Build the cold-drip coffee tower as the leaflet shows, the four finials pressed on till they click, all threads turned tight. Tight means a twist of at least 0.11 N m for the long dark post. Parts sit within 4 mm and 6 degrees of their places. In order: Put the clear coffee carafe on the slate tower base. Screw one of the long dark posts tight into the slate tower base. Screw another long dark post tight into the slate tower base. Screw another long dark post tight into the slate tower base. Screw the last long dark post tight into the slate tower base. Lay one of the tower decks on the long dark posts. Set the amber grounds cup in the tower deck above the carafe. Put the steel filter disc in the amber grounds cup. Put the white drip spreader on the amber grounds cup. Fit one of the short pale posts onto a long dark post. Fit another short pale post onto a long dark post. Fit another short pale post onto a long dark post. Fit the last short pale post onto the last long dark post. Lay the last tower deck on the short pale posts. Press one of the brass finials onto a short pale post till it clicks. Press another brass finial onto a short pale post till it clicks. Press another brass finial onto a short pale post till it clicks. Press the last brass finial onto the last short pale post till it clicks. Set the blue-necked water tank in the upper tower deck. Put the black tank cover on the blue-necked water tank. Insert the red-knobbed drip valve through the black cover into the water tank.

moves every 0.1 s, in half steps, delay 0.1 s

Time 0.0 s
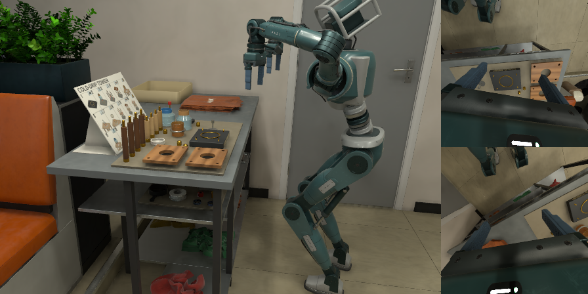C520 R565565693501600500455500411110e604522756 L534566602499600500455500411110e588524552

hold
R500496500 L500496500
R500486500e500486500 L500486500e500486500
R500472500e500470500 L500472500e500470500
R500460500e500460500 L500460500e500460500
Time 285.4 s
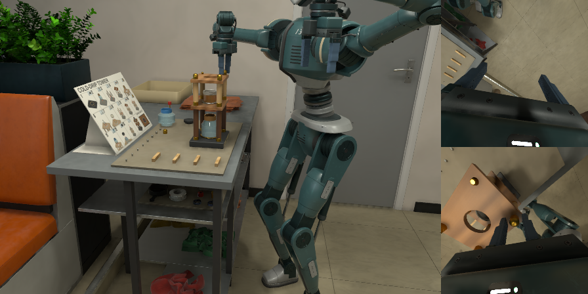C520 R505556641500600501562500579031e502519713 L566533495499600499536500407110e640492500

R423474513500500500505
R399500519
R388522521
R383532521
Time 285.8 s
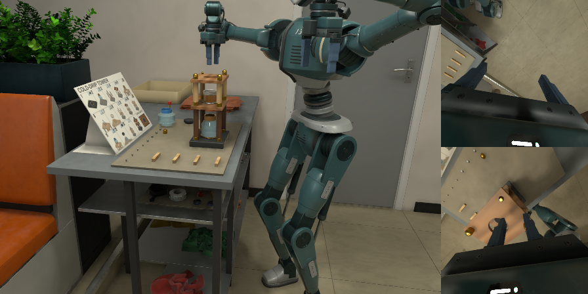C520 R490551643500600500562499579036e502520714 L566533495499600499536500407110e640492500

R381536521
R381536521e487508482
R382536522e485502476
R385544523
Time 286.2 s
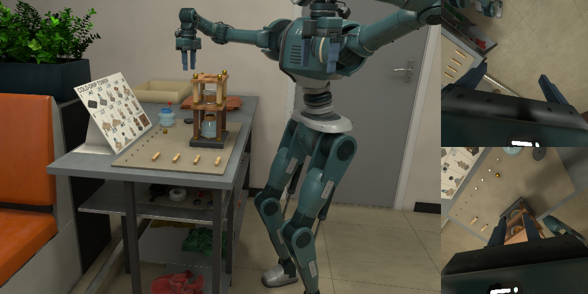C520 R464558647501600500562499578036e500523711 L566533495499600499536500407110e640492500

R391552519499500503500
R419566513
R447576510
R472584504
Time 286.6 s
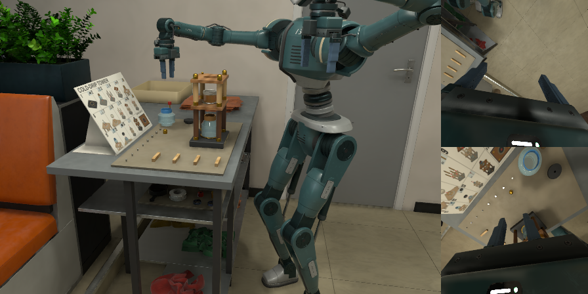C520 R441572652501600500562499578036e495527702 L566533494499600499536500407110e640492500

R487590501
R496592500
R500588500
R500588500
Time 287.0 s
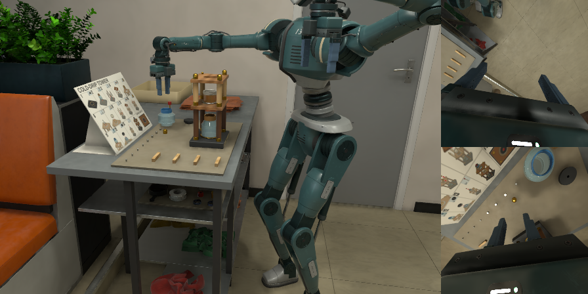C520 R438589652501600500562500578036e495533702 L566533495499600499536500407110e640492500

R500588500
R500588500
R500584500
R500566500
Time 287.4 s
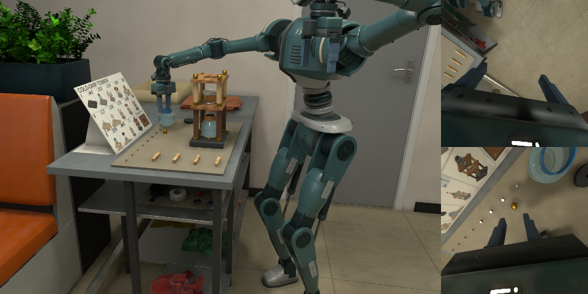C520 R438609652501600500562500578036e495541700 L566533495499600499536500407110e640492500

R500548500
R500524500
R500508500
hold
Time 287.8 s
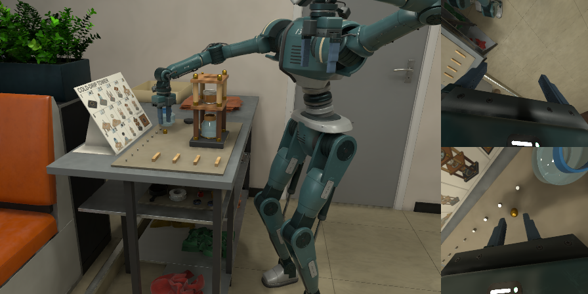C520 R438620652500600499562500578036e495545697 L566533495499600499536500407110e640492500

hold
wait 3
R501520497
R502538496
R501544497502500499500
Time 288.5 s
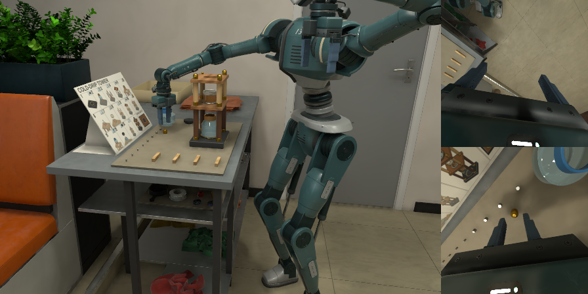C520 R438621652500600499562500578036e495546697 L566533495499600499536500407110e640492500

R499538498
R500530500
R500522500
hold
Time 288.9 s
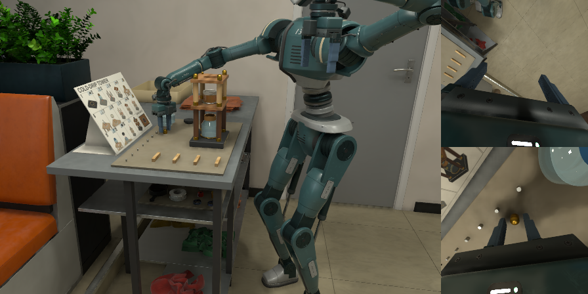C520 R438630651501600500562499578036e495550694 L566533494499600499536500407110e640492500

R500502500
R500500500500500500464
hold
hold
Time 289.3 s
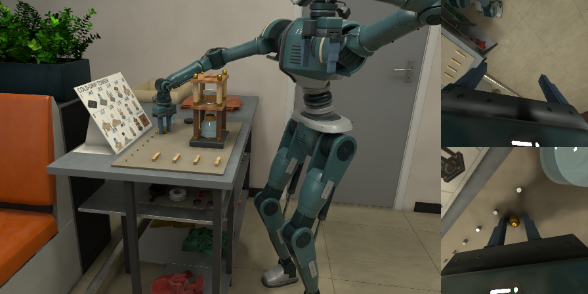C520 R438631651501600500562499578034e495551693 L566533495499600499536500407110e640492500

hold
hold
hold
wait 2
R500472500
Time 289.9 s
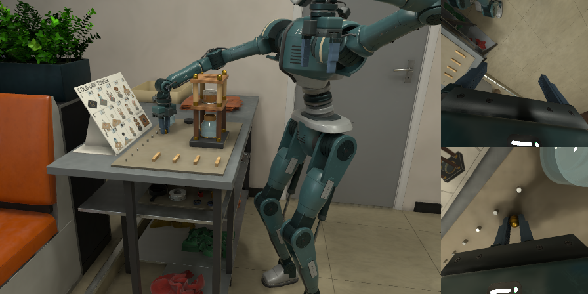C520 R438631651501600500562499578019e495551693 L566533495499600499536500407110e640492500

R500442500
R500414500
R502394499
R502382499e498446523
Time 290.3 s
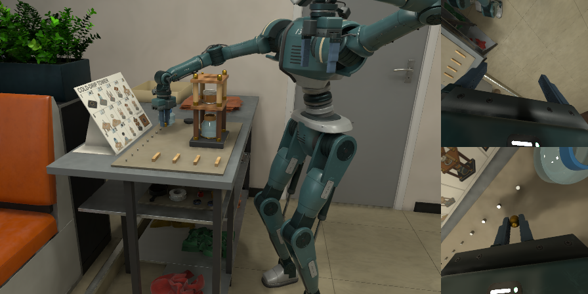C520 R438620651500600500562500578019e495546697 L566533495499600499536500407110e640492500

R502380499
R502380499500502500500
R508380497
R527386495499500498500
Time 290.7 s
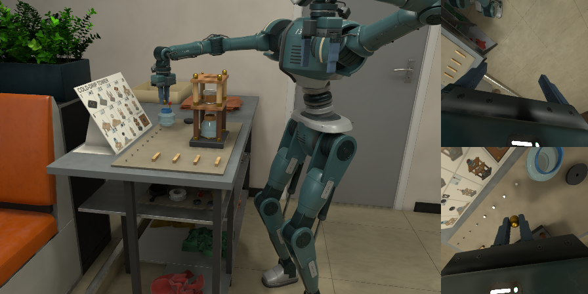C520 R438593651500600500563500578019e495534701 L566533495499600499536500407110e640492500

R552398489
R576416485
R594434481
R605444479
